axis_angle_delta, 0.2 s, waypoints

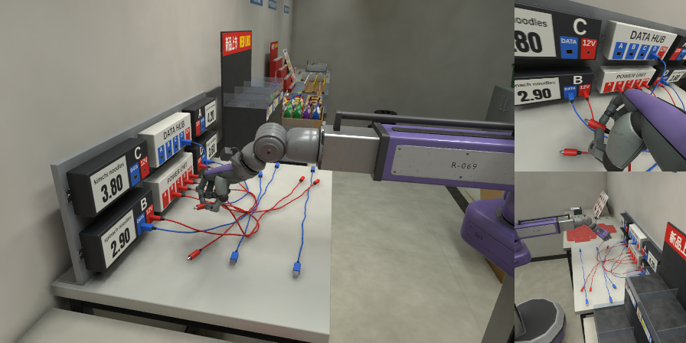R 728 -232 954, 39 21 -90, 44 -90 -2, 0, tips 18 36 104, 19 59 104, 7 33 70, -8 29 65, -17 31 57. Base. Camera 758 489 1354, -19 -90 -39, -98 20 2

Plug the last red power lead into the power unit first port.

position: 1.2 -3.8 -0.6; rotation: -0.05 0.03 -1.00 10.5; gripper: 0.0; thumb: 0.1 0.4 -0.3; index: 0.1 -0.6 -0.3; middle: 0.0 0.0 0.0; ring: 0.0 0.0 -0.1; little: 0.1 0.0 0.1
base: 0.0 0.0 0.0
